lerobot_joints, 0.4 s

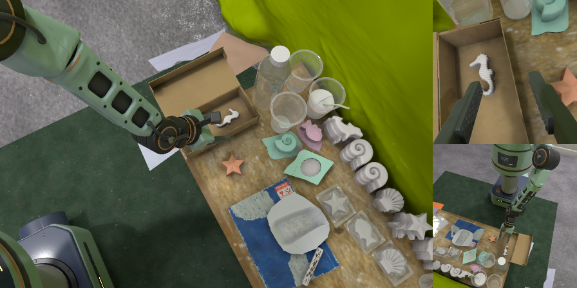R joints -42 101 -26 81 17 -30 -141, 616 145 78, 68 -3 -73, -4 -100 0, 51. Torso joints 28. Camera 463 -105 903, 14 25 -96, 88 -48 0
{"j1.pos": -41.8, "j2.pos": 101.3, "j3.pos": -26.0, "j4.pos": 80.8, "j5.pos": 16.6, "j6.pos": -30.5, "j7.pos": -140.8, "grip.pos": 63, "t1.pos": 28.4}

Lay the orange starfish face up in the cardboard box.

{"j1.pos": -38.4, "j2.pos": 103.2, "j3.pos": -26.2, "j4.pos": 87.5, "j5.pos": 16.2, "j6.pos": -39.9, "j7.pos": -138.2, "grip.pos": 63, "t1.pos": 27.4}
